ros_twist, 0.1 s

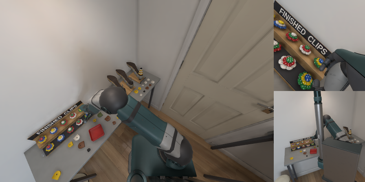R 340 606 71, 4 20 -98, 50 85 20, 15, tips 17 25 107, 17 68 108, 7 44 70. Base. Camera 15 174 802, 61 1 -79, 1 -100 0

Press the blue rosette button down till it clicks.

twist: {linear: {x: -0.017, y: -0.135, z: 0.141}, angular: {x: -0.20, y: -0.08, z: 0.07}}
gripper: {position: 0.015}
thumb: {thumb_x: 0.000, thumb_y: 0.000, thumb_z: 0.000}
index: {index_x: 0.000, index_y: 0.000, index_z: 0.000}
middle: {middle_x: 0.000, middle_y: 0.000, middle_z: 0.000}
cmd_vel: {linear: {x: 0.000, y: 0.000}, angular: {z: 0.00}}
